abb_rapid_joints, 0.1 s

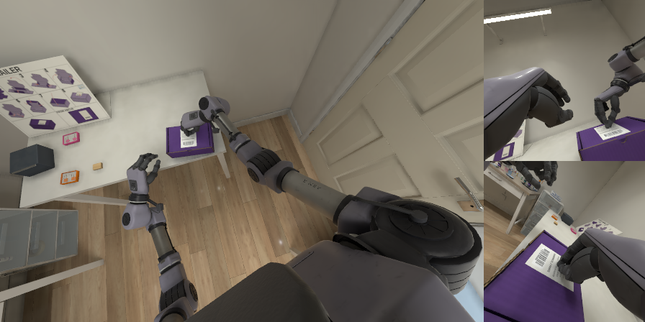R joints 42 -10 51 45 -68 -70, 656 -2 883, 13 32 -94, 36 87 35, 0, tips 15 46 121, 21 53 126, 5 47 123, -12 44 54, -28 41 48. L joints 2 7 79 -55 42 78, 557 160 978, 64 -65 -41, -46 10 -88, 14, tips 15 -32 124, 22 -62 125, 5 -62 125, -11 -40 66, -27 -38 59. Torso joints 578. Base. Camera 205 -27 1583, 27 -16 -95, -52 -86 0
T_ROB_R: MoveAbsJ [42.4,-10.3,50.5,44.9,-67.9,-70.4], vmax, fine, tool0;
T_ROB_R: g_MoveTo 0.0;
T_ROB_R: Set_thumb [15.3,46.0,121.3];
T_ROB_R: Set_index [20.9,53.0,126.2];
T_ROB_R: Set_middle [5.0,46.7,122.8];
T_ROB_R: Set_ring [-11.9,43.7,53.6];
T_ROB_R: Set_little [-28.1,41.4,48.2];
T_ROB_L: MoveAbsJ [2.5,7.4,79.2,-55.1,42.5,77.8], vmax, fine, tool0;
T_ROB_L: g_MoveTo 14.5;
T_ROB_L: Set_thumb [15.1,-32.3,124.1];
T_ROB_L: Set_index [21.8,-61.8,125.0];
T_ROB_L: Set_middle [5.0,-61.7,125.1];
T_ROB_L: Set_ring [-11.3,-40.3,65.5];
T_ROB_L: Set_little [-27.1,-37.6,59.1];
Set_torso [578.3];
Set_base [0.0,0.0,0.0];

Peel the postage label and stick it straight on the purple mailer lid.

T_ROB_R: MoveAbsJ [47.3,-8.9,41.3,47.6,-65.2,-73.8], vmax, fine, tool0;
T_ROB_R: g_MoveTo 0.6;
T_ROB_R: Set_thumb [16.3,56.0,116.3];
T_ROB_R: Set_index [19.9,43.0,122.2];
T_ROB_R: Set_middle [5.0,42.7,121.8];
T_ROB_R: Set_ring [-11.9,42.7,55.6];
T_ROB_R: Set_little [-28.1,40.4,51.2];
T_ROB_L: MoveAbsJ [2.4,7.4,79.3,-55.1,42.4,77.9], vmax, fine, tool0;
T_ROB_L: Set_thumb [15.2,-32.3,124.1];
T_ROB_L: Set_index [21.4,-61.1,125.7];
T_ROB_L: Set_middle [5.0,-61.8,125.1];
T_ROB_L: Set_ring [-11.6,-40.6,65.2];
T_ROB_L: Set_little [-27.5,-38.3,58.7];
